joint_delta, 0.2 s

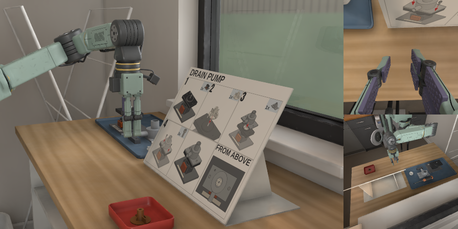R joints -14 109 77 107 68 96 -85, 553 -313 117, 0 -1 -100, -21 -98 1, 36. Torso joints 619. Base. Camera -21 -1272 403, 58 78 -22, 80 -60 0

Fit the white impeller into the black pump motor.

R428486493511508511561500
